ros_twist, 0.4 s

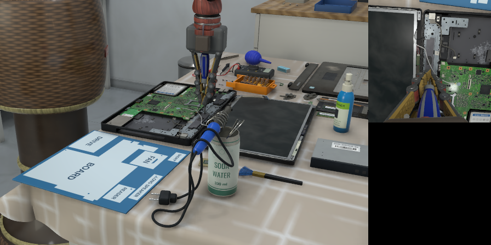R 496 -350 70, 0 0 -100, -95 31 0, 11. Base. Camera 416 -1443 457, 2 92 -39, 100 -2 1

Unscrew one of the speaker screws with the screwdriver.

twist: {linear: {x: 0.004, y: -0.001, z: 0.000}, angular: {x: -0.01, y: -0.01, z: 2.09}}
gripper: {position: 0.001}
cmd_vel: {linear: {x: 0.000, y: 0.000}, angular: {z: 0.000}}
